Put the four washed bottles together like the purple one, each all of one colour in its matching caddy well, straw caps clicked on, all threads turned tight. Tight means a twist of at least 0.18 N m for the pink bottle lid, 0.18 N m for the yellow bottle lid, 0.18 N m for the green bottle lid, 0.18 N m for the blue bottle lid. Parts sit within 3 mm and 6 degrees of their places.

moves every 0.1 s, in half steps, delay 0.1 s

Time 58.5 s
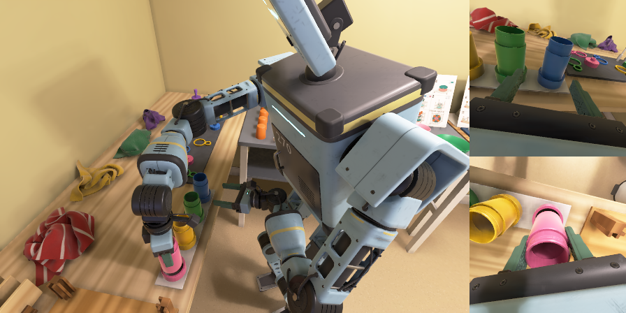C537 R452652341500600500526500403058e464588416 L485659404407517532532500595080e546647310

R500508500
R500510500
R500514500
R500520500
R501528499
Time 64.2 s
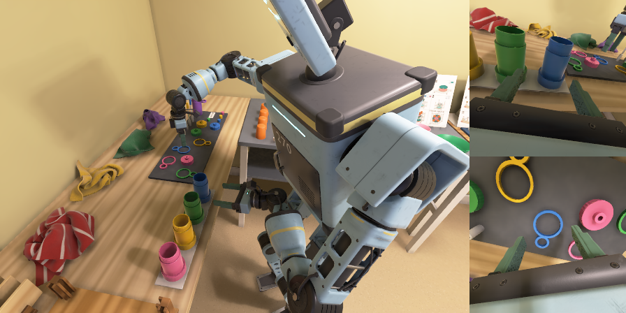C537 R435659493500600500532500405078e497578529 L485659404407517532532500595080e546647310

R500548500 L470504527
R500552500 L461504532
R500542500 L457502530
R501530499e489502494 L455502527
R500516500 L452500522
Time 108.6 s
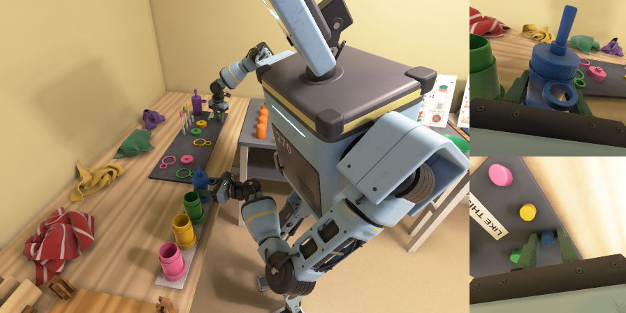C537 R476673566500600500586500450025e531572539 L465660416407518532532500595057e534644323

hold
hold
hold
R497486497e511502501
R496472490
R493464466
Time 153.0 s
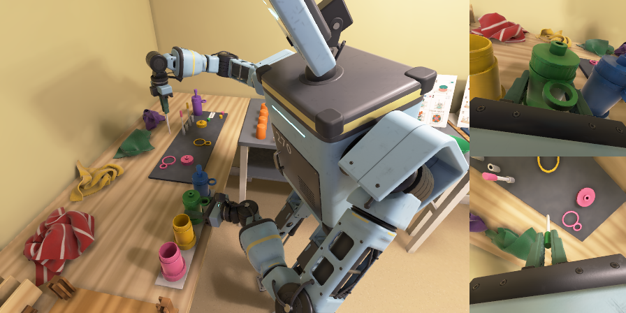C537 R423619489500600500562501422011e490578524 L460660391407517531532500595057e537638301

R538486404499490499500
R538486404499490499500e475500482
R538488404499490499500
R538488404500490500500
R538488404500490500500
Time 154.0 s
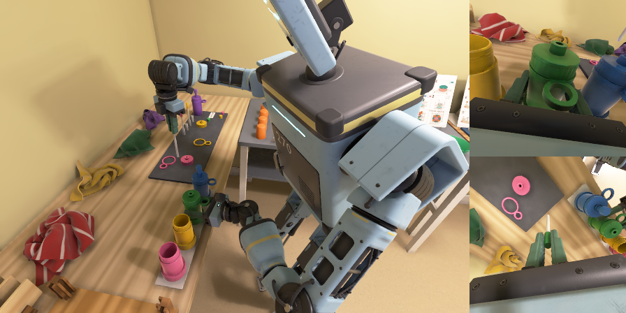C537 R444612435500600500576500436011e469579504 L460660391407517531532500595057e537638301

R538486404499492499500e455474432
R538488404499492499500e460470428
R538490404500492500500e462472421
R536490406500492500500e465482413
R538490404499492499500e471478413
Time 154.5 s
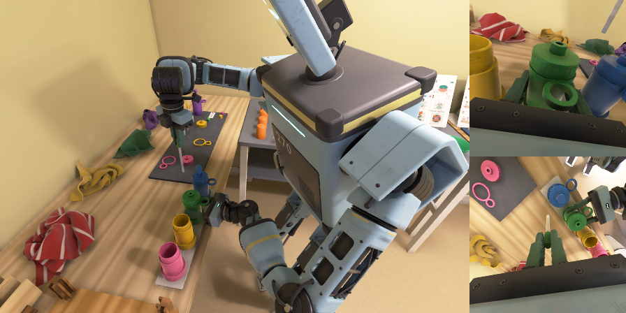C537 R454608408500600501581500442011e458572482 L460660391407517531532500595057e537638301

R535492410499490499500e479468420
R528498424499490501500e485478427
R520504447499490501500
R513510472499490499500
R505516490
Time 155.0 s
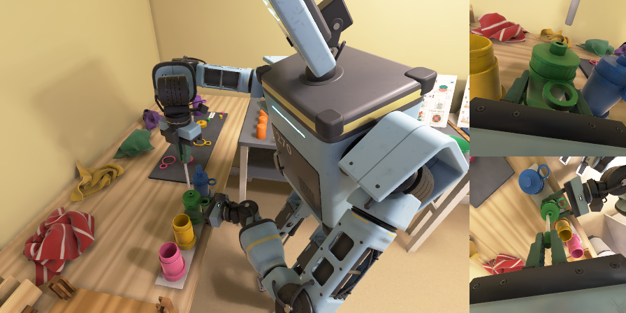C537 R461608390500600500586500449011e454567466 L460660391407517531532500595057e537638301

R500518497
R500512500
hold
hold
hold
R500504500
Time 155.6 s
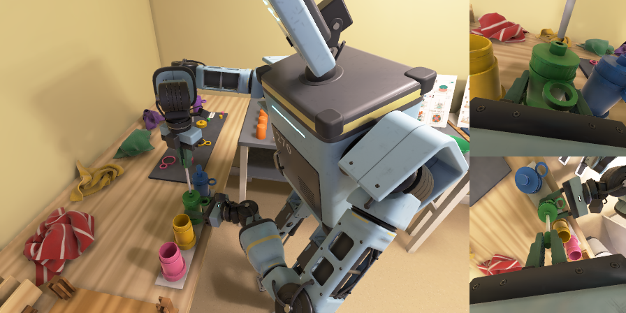C537 R461611390501600500586499450011e454569465 L460660391407517531532500595057e537638301

R501510501
R501512501
R500510500
R500506500
hold
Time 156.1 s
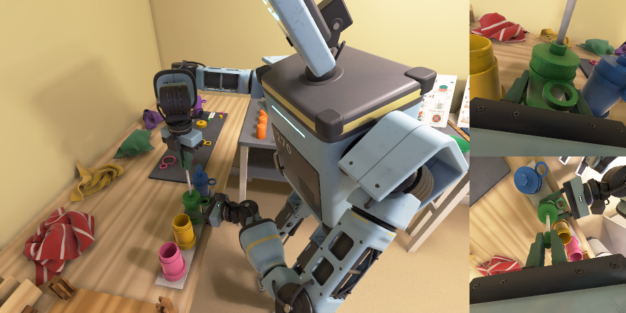C537 R461613390500600500586500450011e454571465 L460660391407517531532500595057e537638301

hold
R500516500
R500536500
R500552500
R503562500
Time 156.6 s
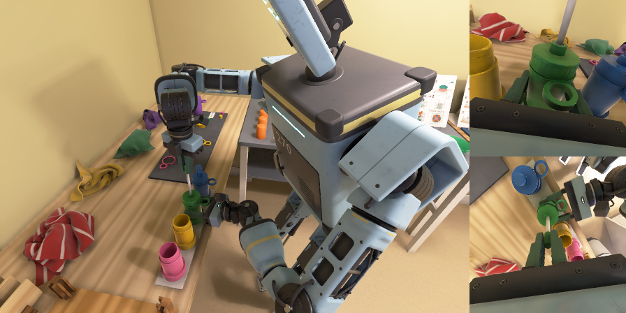C537 R461621390501600500586500450011e454575466 L460660391407517531532500595057e537638301

R503566500
R500566500e503528503
R500560500
R500548500
R500536500
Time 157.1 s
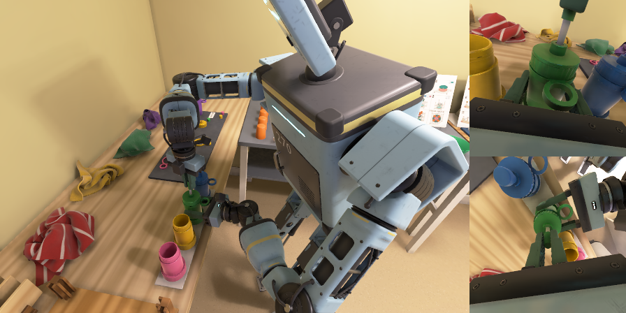C537 R461636390500600500586500450011e454581466 L460660391407517531532500595057e537638301

R500522500
R500510500
hold
hold
R500500500500500500517
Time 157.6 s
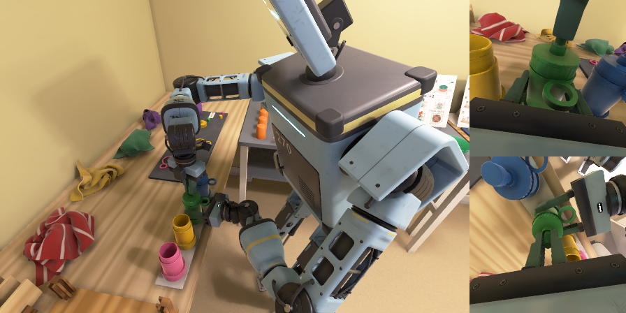C537 R461641390500600500586500450011e455585466 L460660391407517531532500595057e537638301

hold
hold
hold
R500496500
R500482500
R499466501
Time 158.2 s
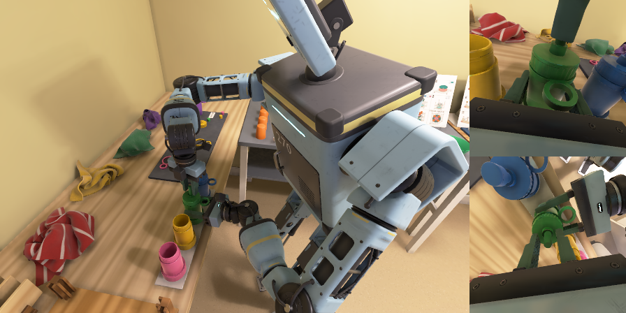C537 R461640390500600500586500450028e454584466 L460660391407517531532500595057e537638301

R494458508500498500500
R486458521500496500500
R469474547500496500500
R455494573500494500500
R460508590500492500500e525494588
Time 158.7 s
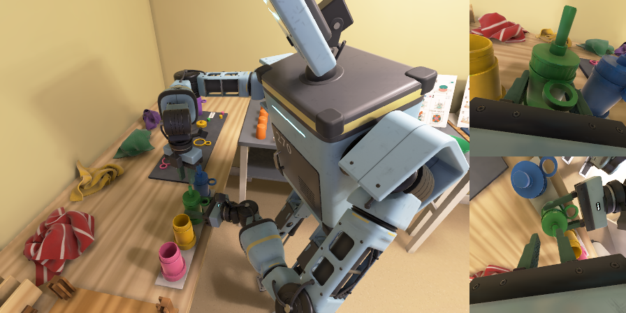C537 R458631395500600500588500452028e455580472 L460660391407517531532500595057e537638301

R473514599500492500500
R485516603500494500500
R494518607501494501500
R497518607501494501500
R501518606501496499508
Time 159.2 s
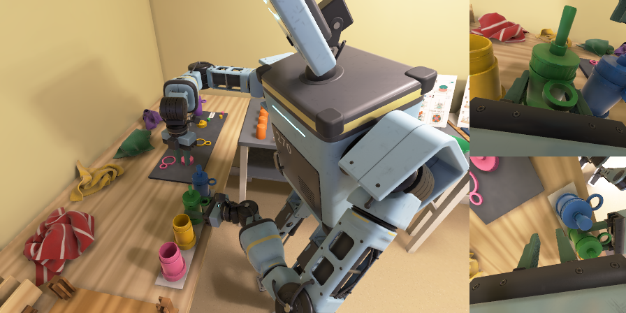C537 R451634423500600500591500458028e466580499 L460660391407517532532500595057e537638301

R504516606501496499500
R506516605500496500500
R506518605500496500500
R507518604500496500500
R507516607500494500500
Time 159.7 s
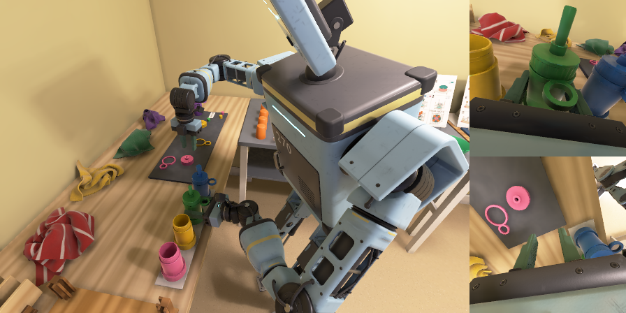C537 R452639453500600500592500462036e486579521 L460660391407517531532500595057e537638301

R506516605501494501500
R507518607503494500500
R507518607501494499500
R507518607500496500500e572488527
R506516605500496500500
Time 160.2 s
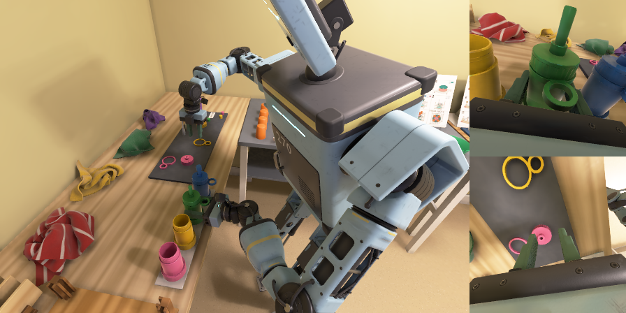C537 R454644482500600500594500467036e509574534 L460660391407517531532500595057e537638301

R506516605500494500500
R509518605500494500500
R509518605501494501500
R507518607503494500500e537496505
R507518607501494499500e527500503
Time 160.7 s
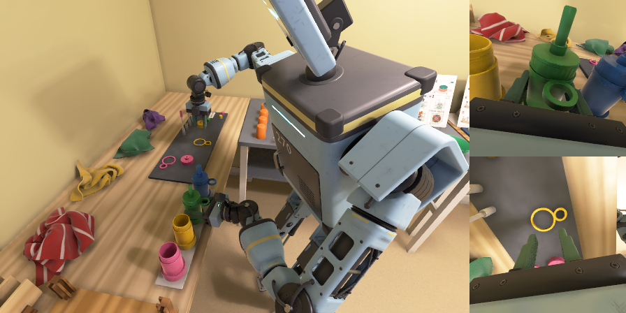C537 R456650515500600500596500473036e526570538 L460660391407517531532500595057e537638301

R507518607500494500500e521500503
R507516607500494500500
R507516607501494501500
R507520607501494501500
R506518605
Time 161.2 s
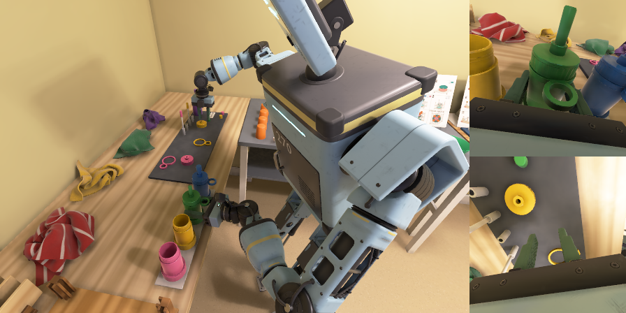C537 R459654545500600500598500478036e529570538 L460660391407517531532500595057e537638301

R506516602501496499500
R505514589501494499500e479518497
R504510567
R502506541501498501500
R500502518
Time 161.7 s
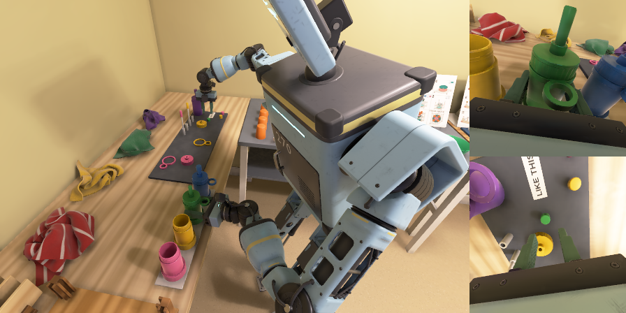C537 R460658568500600500598500482036e524573538 L460660391407517531532500595057e537638301

hold
R500500500
hold
R500504500
R500518500
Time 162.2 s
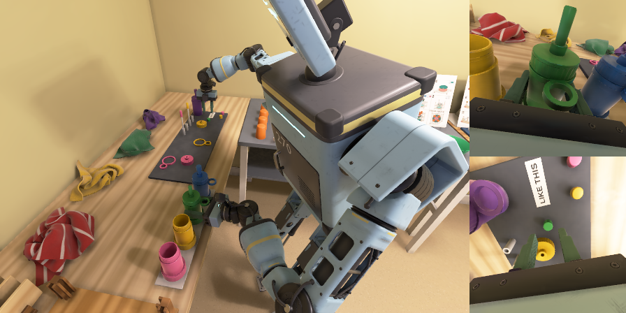C537 R460658569500600500598500482036e523573538 L460660391407517531532500595057e537638301

R500534497
R500548497
R501554499
R500544500
R500530500
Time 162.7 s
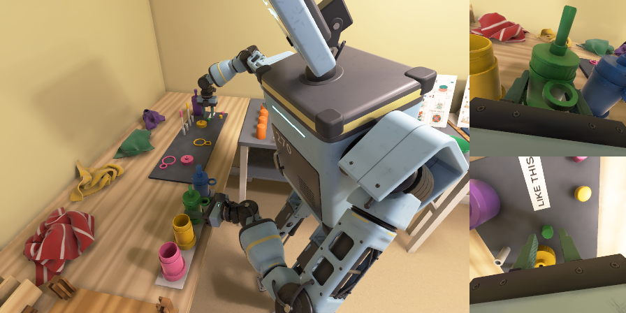C537 R460668569500600500598500482036e519575537 L460660391407517531532500595057e537638301

R500516500
hold
hold
R500498500500500500473
hold
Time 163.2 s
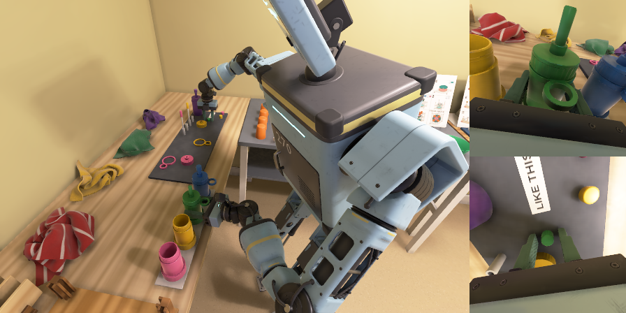C537 R460673569500600500598500482036e516576536 L460660391407517531532500595057e537638301

R500500500
hold
hold
hold
R500484497
R500466492
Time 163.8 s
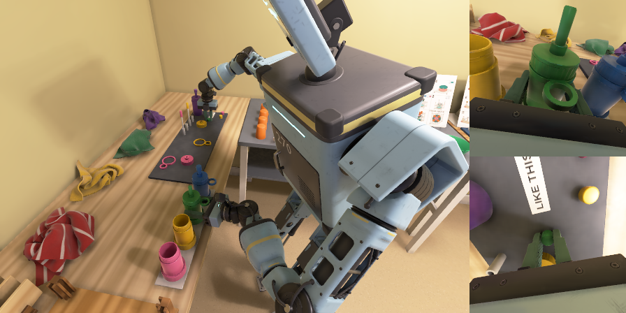C537 R460671569500600500598500482019e517576536 L460660391407517531532500595057e537638301

R500452467
R499444439
R500448416
R502456404e544486504
R501464400
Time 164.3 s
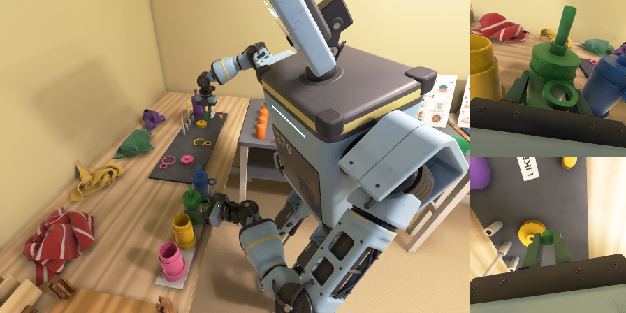C537 R460659554500600501598500482019e527571538 L460660391407517531532500595057e537638301

R501470397
R501474394
R501476394
R501476394e492504500
R501476394e490508501
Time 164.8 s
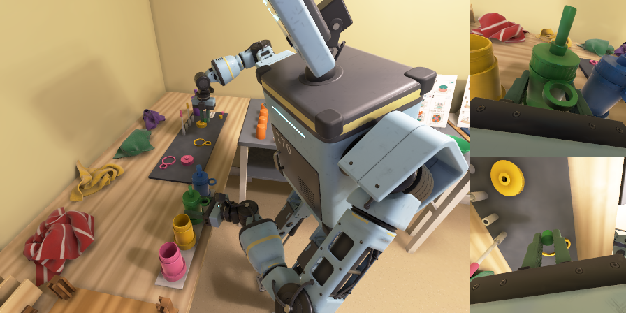C537 R461650522500600501598500482019e531569538 L460660391407517531532500595057e537638301

R500478395
R500478395
R501478397
R503478395
R503478395
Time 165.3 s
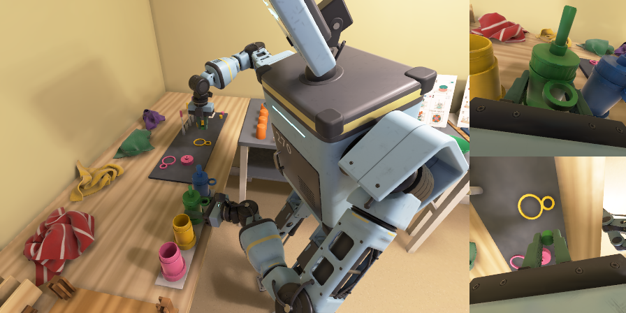C537 R461644496500600501598500482019e524570538 L460660391407517531532500595057e537638301

R500476395
R500476395
R500476395
R501478397
R501478397
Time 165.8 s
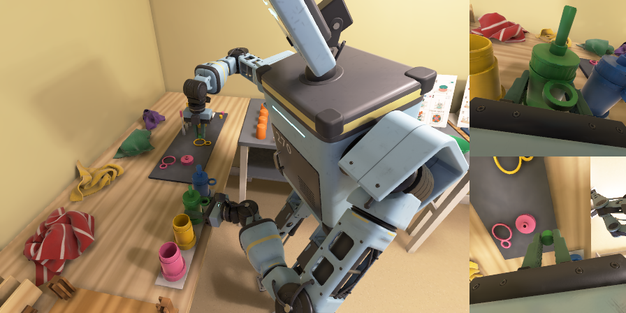C537 R461637464500600501598500482019e499576530 L460660391407517531532500595057e537638301

R501476397e408510446
R500476395e407504436
R500478395e409504426
R501478394e414504419
R500478398e423500411
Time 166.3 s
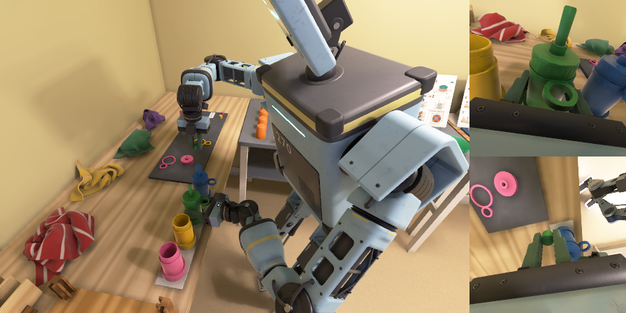C537 R461631438500600501598500482019e478578515 L460660391407517531532500595057e537638301

R501478397
R501480397
R500480395
R500484395
R501488397e466492399
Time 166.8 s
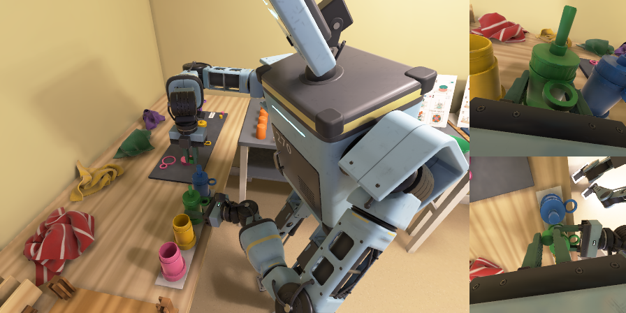C537 R461625409500600501598500482019e460578487 L460660391407517531532500595057e537638301

R501498408e476494411
R500510428e485502433
R501518462497500500500
R501520486
R499514499
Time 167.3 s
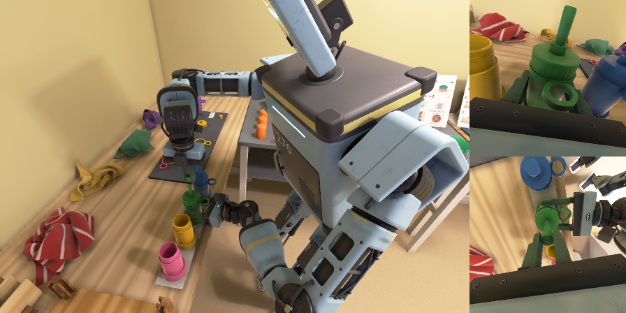C537 R461627390500600500598500482019e454578466 L460660391407517531532500595057e537638301

hold
hold
hold
R500510500
R500520500
R500522500
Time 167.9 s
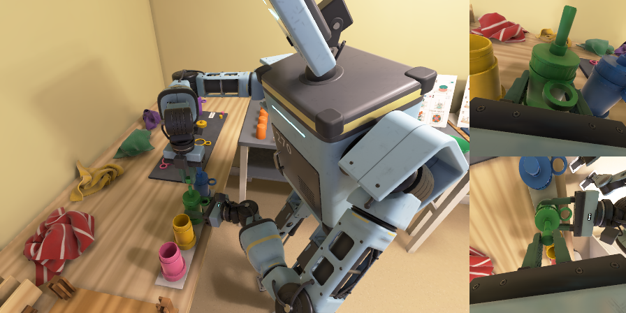C537 R461629390500600500598500482019e454579466 L460660391407517531532500595057e537638301

R500520500
R500516500
R500512500
R500512500
R500516500
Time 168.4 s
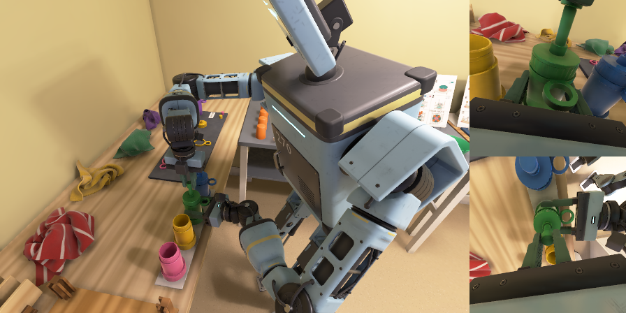C537 R461634390500600500598500482019e454582466 L460660391407517531532500595057e537638301

R500520500
R500522500
R500518500
R501524501
R500524500
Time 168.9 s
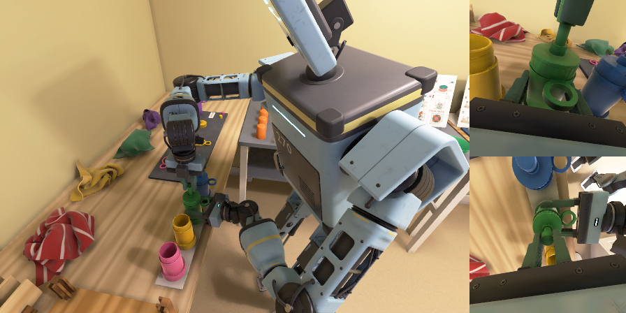C537 R461637390500600500598500482019e454584466 L460660391407517531532500595057e537638301

R501522501
R500512503
R500500503 L500500500
R500492503
R500484500
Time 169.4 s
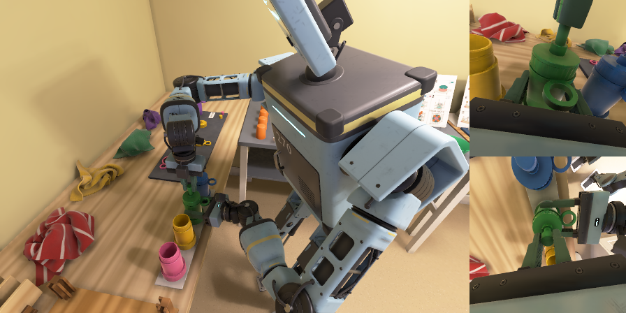C537 R461638390500600500598500482019e454584466 L460660391407517531532500595057e537638301

R500486500
R500494500
hold
hold
R500504500 L500500500500500500523
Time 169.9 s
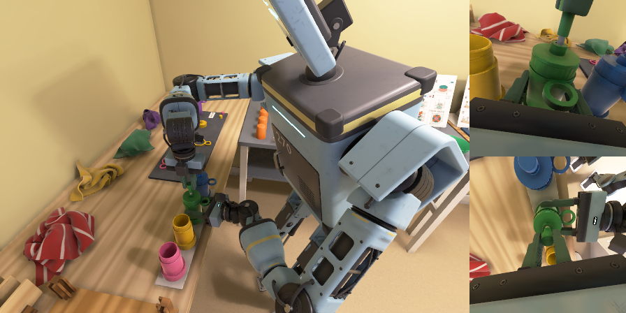C537 R461635390500600500598500482019e454583466 L460660391407517532532500595057e537638301

R500508500 L501500499
R500512500 L514500495
R500510500 L533502489e515500484
L553502482
R500502500500500500517 L568500477
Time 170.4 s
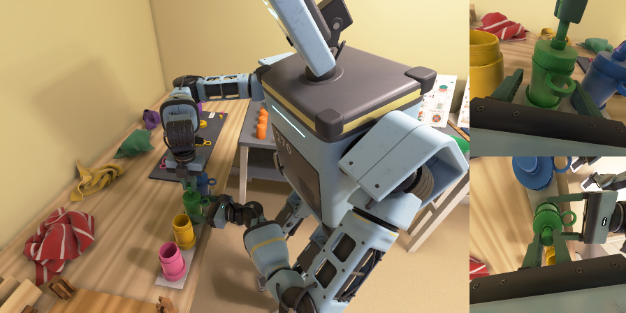C537 R461638390500600500598500482019e454584466 L467660389407517532532500595080e540638298

L567500467
R500498500 L555500456
R500484500 L526500439
R500472500500498500500 L498500426e523464442
R496472504500494500500 L483498421e516458443
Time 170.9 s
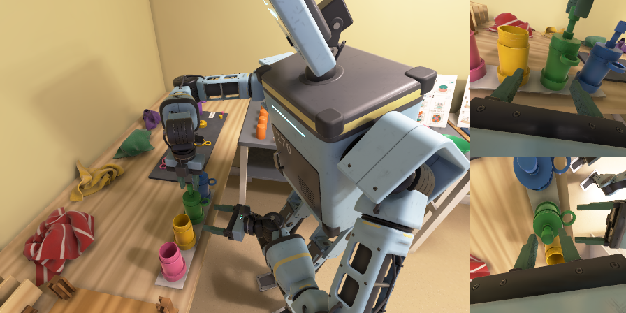C537 R461635390500600500598500482036e454584466 L478660376407517532532500595080e551637287

R489478512500490500500 L480500424e518460449
R474486534501482501500e504484534 L485500444
R454494557501478501500e511486557 L491498463
R442506573500480500500e518496570 L495500483
R438516580500480500500e522502575
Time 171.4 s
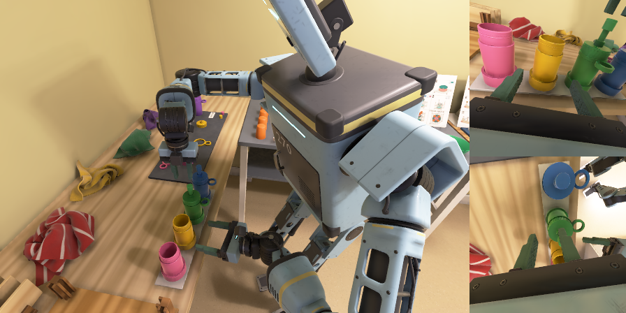C537 R454631399500600500600500497036e455580474 L475660361407517532532500595080e555627275

R442524585500476500500 L500502500
R450524588500474500540
R464524594500472500540
R475526598500472500535
R488526600501476501500
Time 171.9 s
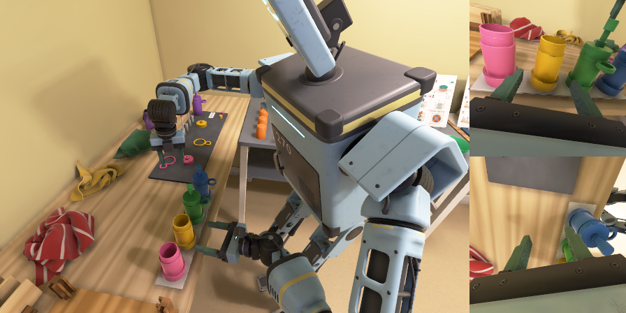C537 R440638427500600500597500523072e466581499 L474660361407517532532500595080e555627275

R495526602501476501500
R503526602500478500500e560492573
R509526602500480500500e564488569
R516524601500480500500
R520526600500480500500
